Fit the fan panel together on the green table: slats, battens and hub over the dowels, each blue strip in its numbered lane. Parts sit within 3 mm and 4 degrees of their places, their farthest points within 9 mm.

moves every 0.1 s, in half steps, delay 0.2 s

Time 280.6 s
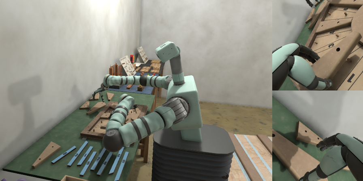C519 R430645606501600499407501537077t513494605i518584606m504584605e522606623 L475644510500600500574500433048t513492604i518433605m503430606e483615421

Lt500484499
hold
Lt500483498i500508499
Li500509499
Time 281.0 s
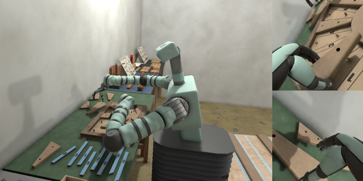C519 R430645605501600500407501537077t513494605i518584606m504584605e522606623 L476644509500600501574500433048t513492604i518433605m503431606e483615421

Lt501481497i500510499m500508498
L502500498
L502506500t501483498m500508499
L502508500498502500500i499509499
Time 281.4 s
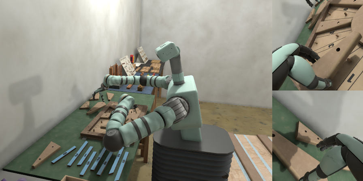C519 R430645605501600500407501537077t513494605i518584606m504584605e522606623 L475644509500600500574500433047t513491605i518433605m503430606e483615421

L502508500t500485498
L502506500i499508499
L502506500t500486499m500507499
L502508500500502502500
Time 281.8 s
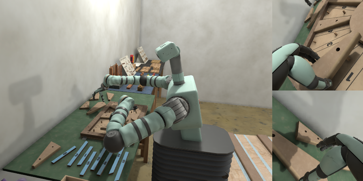C519 R430645605501600500407501537077t513494605i518584606m504584605e522606623 L475646509500600499574500432047t513491605i518433605m503430606e484616421

L502508498
L504508498498502500500t500484498
L502508500t500481497i500510499m501508498
L502506500t501479497i500511499m501509498
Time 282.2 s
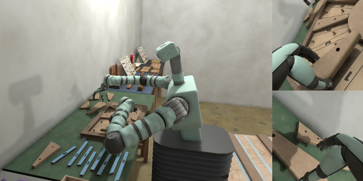C519 R430645605501600500407501537077t513494605i518584606m504584605e522606623 L475649509499600500573500432048t513492605i517433605m503430606e485618420

L502504500t500481497
L502506500t500483498i500510499m500508499
L502508498t500484498i500509499
L502506498t500485498i500508499m500507499
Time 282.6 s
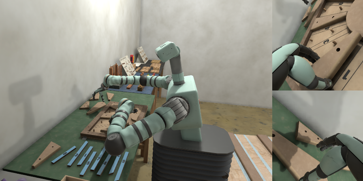C519 R430645605501600500407501537077t513494605i518584606m504584605e522606623 L475651509499600499573499431047t513491605i518433605m504430606e485620420

L502506500t501474495i499515497m500511497
L502508500t503463490i499522495m500515496
L502510500i499522495
L502510500t503462489i500523495m501516497
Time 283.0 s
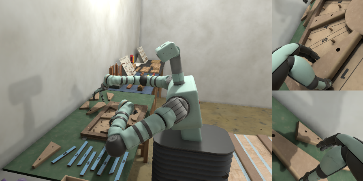C519 R430645605501600500407501537077t513494605i518584606m504584605e522606623 L475653509499600499573500431047t512491604i518433605m503430606e486621420

L502508498
L502508498t503463489m501515497
L502508500t502466491i499521496m500515497
L502496500t502470493i499518496m500513497
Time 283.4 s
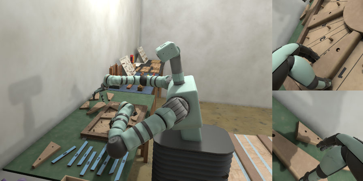C519 R430645605501600500407501537077t513494605i518584606m504584605e522606623 L475656509499600499573500431046t513491605i519433605m504431606e487623420

Lt502473494i499516497m500512497
hold
Lm500512498
hold
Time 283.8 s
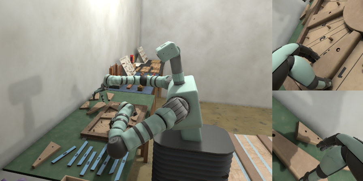C519 R430645605501600500407501537077t513494605i518584606m504584605e522606623 L475656509499600499573500431046t513491605i518433605m503431606e487623420

hold
R502502498 Lt502474495i499515497m500511498
R495526494 Lt501487499i500507499m500505499
R489550491 Lt500501500i501500500m501500500
R493548495500500502500 Li500499500m500499500
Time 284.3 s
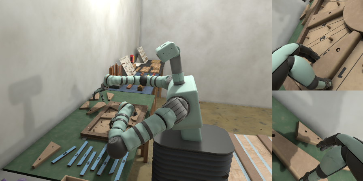C519 R430645605501600500407501537077t513494605i518584606m504584605e522606623 L475656509499600499573500431046t513491604i518433605m503431606e487623420

R500536498t500503500i500498500m500497500 Lt500501500i500498500m500498500
R504524500t500508500i500493500m500492500 L504496500t500501500i500498500m500498500
R504516498t500504500i500498500m500499500 L502492498t500502500i500497500m500497500
R502508498t500508501i500496500m500498500 L498466496t500506500i500493500m500494500
